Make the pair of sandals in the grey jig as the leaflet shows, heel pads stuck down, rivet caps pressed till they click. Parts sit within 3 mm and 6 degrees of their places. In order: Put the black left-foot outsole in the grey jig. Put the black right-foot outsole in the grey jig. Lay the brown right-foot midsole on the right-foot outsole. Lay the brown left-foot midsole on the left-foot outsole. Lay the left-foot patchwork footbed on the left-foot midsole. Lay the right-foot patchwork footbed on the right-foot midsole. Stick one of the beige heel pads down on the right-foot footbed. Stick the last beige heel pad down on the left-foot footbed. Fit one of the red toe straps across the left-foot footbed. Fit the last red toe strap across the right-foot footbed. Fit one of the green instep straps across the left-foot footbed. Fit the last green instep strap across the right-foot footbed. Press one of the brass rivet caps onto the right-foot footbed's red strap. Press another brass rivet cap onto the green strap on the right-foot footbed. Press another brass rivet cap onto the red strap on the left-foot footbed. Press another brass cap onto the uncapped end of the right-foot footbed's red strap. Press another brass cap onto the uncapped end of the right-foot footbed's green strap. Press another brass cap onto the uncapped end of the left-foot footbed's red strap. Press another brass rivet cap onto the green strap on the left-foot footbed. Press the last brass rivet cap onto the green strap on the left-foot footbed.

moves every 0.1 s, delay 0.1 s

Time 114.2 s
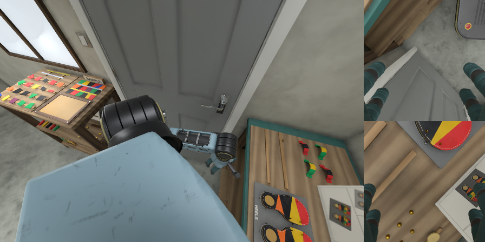C553 R604643196524596512586474544112t518434631i519566631m481566631r481434631e550588125 L544652301516598508412518456092t518554631i519446631m481445631r481554631e463611318 E563553

E495500
E478499
E453499
E424499
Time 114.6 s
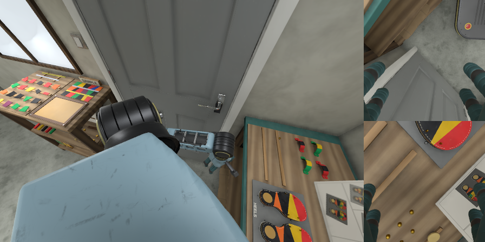C553 R607643205522596514582474551112t518434631i519566631m481566631r481434631e558588130 L538652304515598509416518449092t518554631i519446631m481445631r481554631e456611315 E559553

E396499
E372499
E352498
E340498
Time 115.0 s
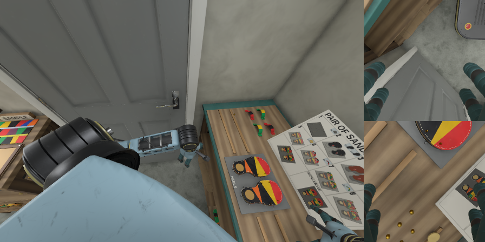C553 R606643261513596523547474584112t518434631i519566631m481566631r481434631e600588171 L497652314508598515452518414092t518554631i519446631m481445631r481554631e420611283 E529553

E334498
E335498
E342498
E356498
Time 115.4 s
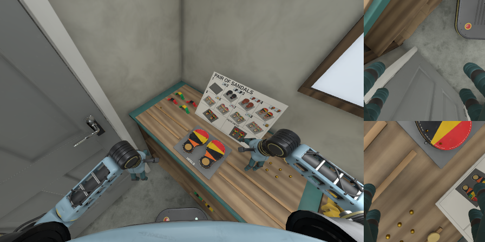C552 R560643323494596526479474594112t518434631i519566631m481566631r481434631e614588252 L443652291496598517521518404092t518554631i519446631m481445631r481554631e406611218 E488552

E377499
E403499
E433499
hold
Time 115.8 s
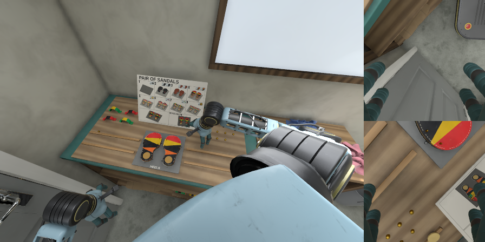C552 R511643341483596520439474575112t518434631i519566631m481566631r481434631e592588302 L421652259489598514562518424092t518554631i519446631m481445631r481554631e422611176 E461552

hold
hold
hold
hold
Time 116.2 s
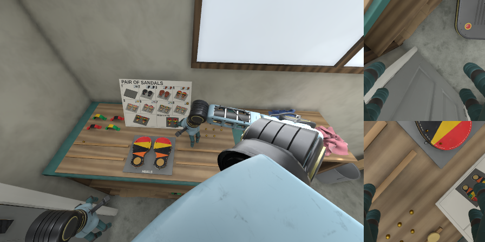C552 R505643341482596519435474571112t518434631i519566631m481566631r481434631e588588307 L420652254488598513566518427092t518554631i519446631m481445631r481554631e425611172 E458552

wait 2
R504498502500505500500t500508500i500491500m500491500r500509500 L495498494
R508497505499511499500t500512500i500488500m500488500r500512500 L488496488
R514496511499520498500t500511500i500488500m500488500r500511500 L477495479
R520496516498528497500t500511500i500489500m500489500r500510500 L467496470
R525497521497536496500t500511500i500489500m500489500r500511500 L457497462
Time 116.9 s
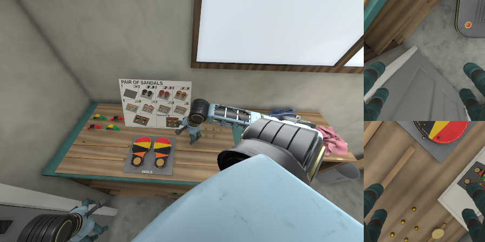C552 R508643343486597520445475579092t518446631i519555631m481554631r481445632e587589306 L415651251488598513566518427092t518554631i519446631m481445631r481554631e423608166 E458552

R529497524497541496500t500511495i500489496m500489495r500511498 L451499457
R531498526496544496500t500510489i500489491m500489490r500510493 L452500457
R532498527496545497500t500516482i500485484m500484483r500512486 L456501461
R533499528495545497500t500514485i500485484m500485484r500516483 L466502469
